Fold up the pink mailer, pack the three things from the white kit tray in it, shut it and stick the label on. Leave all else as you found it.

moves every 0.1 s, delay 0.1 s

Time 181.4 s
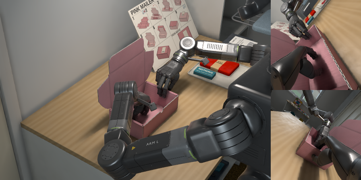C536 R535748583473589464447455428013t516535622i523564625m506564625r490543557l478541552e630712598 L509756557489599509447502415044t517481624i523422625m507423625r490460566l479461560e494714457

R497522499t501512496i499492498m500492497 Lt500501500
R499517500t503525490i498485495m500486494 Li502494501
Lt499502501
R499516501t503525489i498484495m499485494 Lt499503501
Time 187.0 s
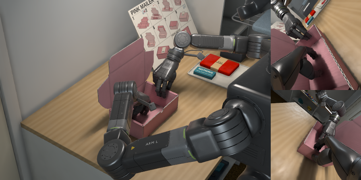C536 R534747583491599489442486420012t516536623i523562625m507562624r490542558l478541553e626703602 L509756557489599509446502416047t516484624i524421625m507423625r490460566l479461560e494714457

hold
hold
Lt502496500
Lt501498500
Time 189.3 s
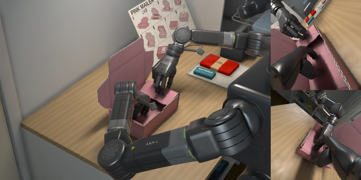C536 R534741582494599492441490420034t515524625i524571625m506573625r490540566l479539559e625700603 L509756558489599509447502415045t515483624i524424625m507423625r490460566l479461560e494714458

Rt501509498i500499500m500497499
Rt500501500i500505502m500500499l501500499 Li501495501
Rt500486503i500514503m500508502r500496508l502498503
Rt499471504i499526502m499520503r499506538l502497523
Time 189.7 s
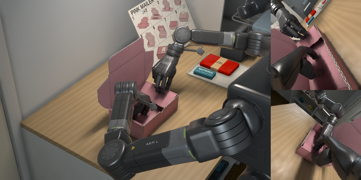C536 R534741582494599492441489420022t515533623i523570625m506570624r490540563l479540557e625700603 L509756558489599509447502415045t515483624i524424625m507423625r490460566l479461560e494714457

Rt498460500i498527499m499526502r496541557l498516546 Li502494501
Rt500471498i498522497m499526500r497566547l492552545 Lt496505501
Rt501481496i499512497m499517499r499554521l489564523
Rm499512499r500527502l495543502 Li502494501
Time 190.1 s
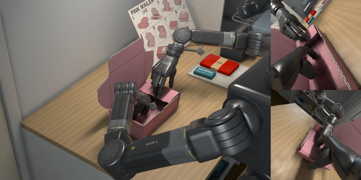C536 R534741582494599492441489420087t514496625i521600626m505596627r488573621l477555604e625700603 L509756558489599509447502415045t515483624i524423625m507423625r490460566l479461560e494714457

Rm499505499r501516497l500519494
Rr500509498l501508496 Lt496506500i502494501
Lt496507500
Rm500499500
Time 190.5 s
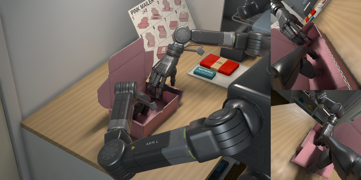C536 R534741582494599492441490420096t515488623i521606624m504607625r488607622l472601604e625700603 L509756557489599509447502415045t515483625i524423625m507423625r490460566l479461560e494714458

R500499502498500501500r500499500 Li501493501
R503496507493500505500 Lt498505500
R506495512488500509500 Lt499504500
R505499511485500511500 Lt500503500
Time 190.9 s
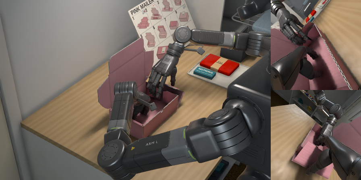C536 R534741583491599488442485420096t515488623i521606624m504606625r488607622l472604603e626701603 L509756557489599510447503415049t512486624i524423625m507423625r490460566l479461560e494714457

R503504507484500512500t500506502i500497501m500497500r500497500l500497501 Lt501501501
R501507503484500512500i500495501m500495500r500495500 Lt502500501
R499505500486500511500m500495500r500495500l500498501 Lt503499501
R496502496490500507500t500504501m499500500
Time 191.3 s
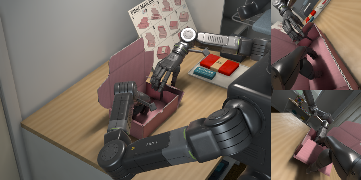C536 R536741585474590465447457427095t515492624i521601625m504602625r488602622l472598605e631709600 L509756557489599510447502415050t512487625i524422626m507423625r490460566l479461560e494714457

R494499494494500504500t500510501i500496501m500499500r500496500l500499500 Lt504499500
R493498493t500522503i499490503m500496501 Lt504498500i500493500
R494498494499500501500t501533501i499484503m500492501e498499500 Lt505497500
R495498495t501531499i499485502m500492500l499503499
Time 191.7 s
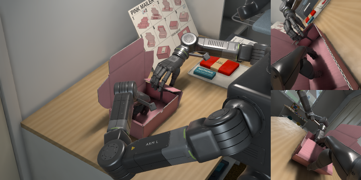C536 R534741583469586459449449431082t516502626i521597627m504601626r488599622l473595607e630711599 L509756557489599510447502415050t512487625i524422625m507423625r490460566l479461560e494714457

R496499496499500501500t501527498i500484501m500494500r500498500l499503499 Lt506497500
R496499496t501528497i500483501m500495500l499502499
R495499496r500497500 Lt507496500i500495501
R495499495t501530497l500499500 Lt507495500
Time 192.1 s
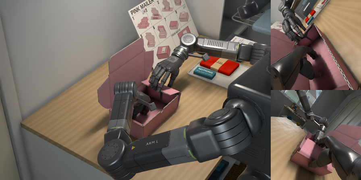C536 R533740582469585459449448431074t515506627i521594627m504595626r488597621l472597606e630711599 L509756557489599509446502416050t512487624i524422625m507423625r490460566l479461560e494714457

R495499495t501530497i500485501 Lt508495500
R496500496499500500500m500497500 Lt508494500
R496500496
R496501496501499499500r500495501 Lt509493500i499495502
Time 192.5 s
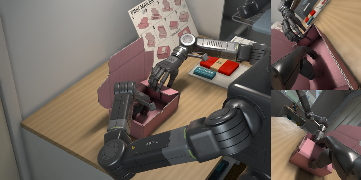C536 R532740581469586459449449431075t515505626i521594627m504595626r488595621l472595606e630711599 L509756557489599509446502416050t513487624i524421625m507423625r490460566l479461560e494714457

R496502495502499498500 Li499496502
R496503496504500496500 Lt509493500
R496504496506500495500 Lt507494500
R496505497507500494500
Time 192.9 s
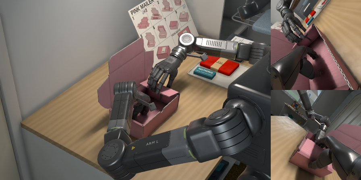C536 R532741580472588462447453429074t515505626i521594627m504595626r488594622l472595606e629710599 L509756557489599510446502416047t516484624i524422626m507423625r490460566l479461560e494714457

R497506497508500494500t502530497r500497500 Li499495500
R496507496510499492500 Lt504495500
R496509496512499491500i499485501m500496500 Lt503496500
R495511495513500489500r500497500 Lt502497500i500496500
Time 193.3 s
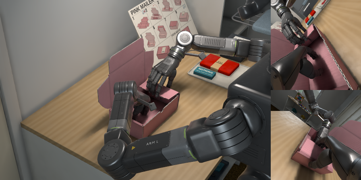C536 R532742580481595475444468424071t515508626i521593627m504594626r488594622l472595606e627706601 L509756557489599509446502416045t518482624i523422626m507423625r490460566l479461560e494714457

R496513495513500489500t501526498e487488504
R496515496512500490500t502528495i499482499m500493499r500495500l500497502e487490502 Lt501498500
R498515499510500492500t502528495r500495500e489493501
R499513499508500493500t502528494i500483498m500494499r500495500l500496502 Lt500499500
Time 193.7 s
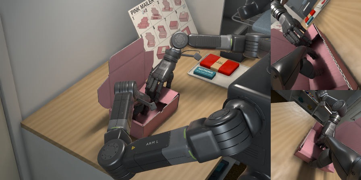C536 R532747580496600495441494420062t515512626i520589627m504590626r488591622l472594607e621700602 L509756557489599508447501415045t518482624i523421625m507423625r490460566l479461560e494714458

R499513500507500494500t502529493i500480498m500491499r500494500l500493502 Lt499499500i500497501
R499512501507500495500t503529492i500478497m500488499r500494500l500491501
R500511501507500495500t503530492i500478497m500488499r500494500l500491500 Lt498500501i501498501
R500510501506500494500t502529492i500477497m500488499r500493500l500492500
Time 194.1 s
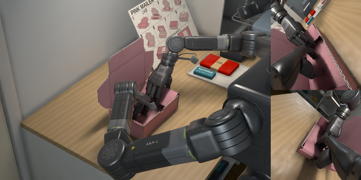C536 R532750580503600505441506420050t516519624i521584626m504585625r488587622l472586610e618699602 L509756557489599509447501415045t518483624i523422625m507423625r490460566l479461560e494714458

R501509502506500495500t502529492i499477496m500489498r500493499l500493500 Lt497500501
R501506502504500497500t502528492i499478496m500490498r500493499l500494500 Lt497501500
R500502502t502526492i499479495m500490498r500493499l500494500 Lt496501500i501497500
R499499501i500479495m501491498r500493499l500495500
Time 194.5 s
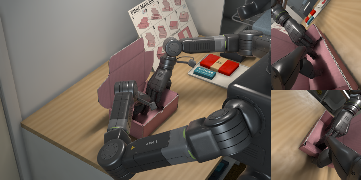C536 R533754582510598514442518421032t516529622i520576625m504576625r488580621l472577609e615699602 L509756557489599508447501415045t518483625i524422626m507423625r490460566l479461560e494714458

R499499501r500493499 Lt495501500
R499497501 Lt494501500
R500497501r500494499
hold
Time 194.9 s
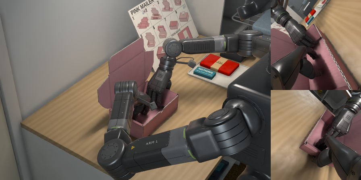C536 R533755582511598514442518421027t516531622i521573625m504573625r488576621l472572609e615699602 L509756557489599508447501415046t518483624i524422625m507423625r490460566l479461560e494714458

R500497502 Lt493501501
R501496502
R501496502 Lt492502500
Rt502518494m500492498r501493499
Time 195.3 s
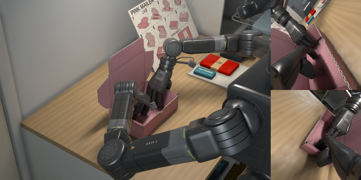C536 R533755582511598514442518421026t516532622i521574625m504574625r488576621l472572609e616699602 L509756557489599508448501415045t517483624i524422625m507423625r490460566l479461560e494714458

Lt491503500
Li501497501
hold
Lt498501500
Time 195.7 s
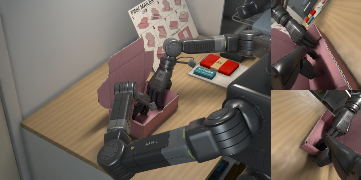C536 R534755582511598514442518421026t516533622i521574625m504573626r488576621l472572609e616699602 L509756557489599509447502415047t511484624i524422625m507423625r490460566l479461560e494714457

R500497500498503502500t501510497i500486497m500495497r500495499 Lt499501500
R499498498496508504500t500504500i500489498m500496498r500496499 Lt500501500
R498499496494511505500t500501500i500492498m500498498
R498499494494512506500t501501500i499495499m500499499 Lt501501500
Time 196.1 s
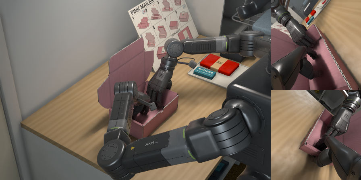C536 R533755582509599511436514424027t515530623i521572625m504573625r488576621l472572609e617699602 L509756558489599509447502415047t511484624i524423625m507423625r490460566l479461560e494714457

R499497496495509505500t503509498i499493499m500499499r500495499 Lt502501501
R500495499498504502500t505518495i499493498m500498499r500495499 Li500496502
R499492500499499500500t507523494i500491498m500497499 Lt503500501
R499490501500497500500t508522494 Lt504500500
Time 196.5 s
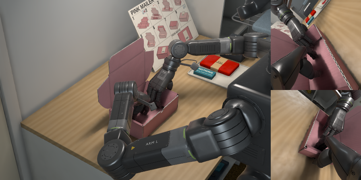C536 R533755581506600506430509430031t512526624i521571625m504574625r488577621l472573609e621701602 L509756558489599509447502415047t512485625i524423626m507423625r490460566l479461560e494714457

R499488500500497501500t508523493i500487497m500493498 Li500495501
Rt507520494i499487497m500492498 Lt505500500
R499495497t503518494i499493498m500494499r500499501l500498500 Lt505499500
Rt502512497i500498500m500498500 Lt506498500i500494500
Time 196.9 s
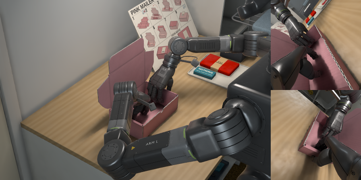C536 R534752582506600507432509427018t517531623i521561623m504567623r488572620l472572609e621700602 L509756558490599510446503416047t512486624i524424626m507422625r490460566l479461560e494714457

Rt501508498i500502501m500501501 Li500493500
Rt500504499i500504501m500503501 Lt506498500
Rt500502499i500505501m500503501
Rt500502499i500504501 Lt507498501
